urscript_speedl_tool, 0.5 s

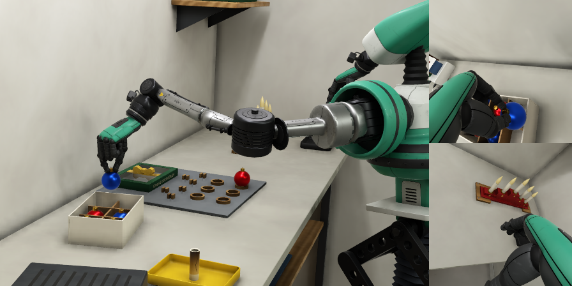R 448 372 2211, 0 100 0, -65 0 76, 96, tips 15 -12 123, 21 106 124, 4 106 125, -13 107 122, -28 104 102. L -247 466 1651, -3 100 -2, 87 3 50, 1, tips 15 -35 124, 16 -58 125, 7 -45 64, -10 -43 57, -22 -42 51. Base. Camera 609, 1 23 97, 100 -4 0

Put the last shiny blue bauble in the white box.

speedl(in_tool([0.000, 0.000, 0.000, 0.00, 0.00, 0.00]), a=5) # right
rq_move(0) # right
set_thumb([0.000, 0.000, 0.000]) # right
set_index([0.000, 0.000, 0.000]) # right
set_middle([0.000, 0.000, 0.000]) # right
set_ring([0.000, 0.000, 0.000]) # right
set_little([0.000, 0.000, 0.000]) # right
speedl(in_tool([-0.013, -0.036, 0.001, -0.01, -0.01, -0.09]), a=5) # left
rq_move(255) # left
set_thumb([0.000, 0.012, 0.002]) # left
set_index([-0.001, -0.012, 0.003]) # left
set_middle([0.000, 0.000, 0.000]) # left
set_ring([0.000, 0.000, 0.000]) # left
set_little([0.000, 0.000, 0.000]) # left
set_base([0.000, 0.000, 0.000])
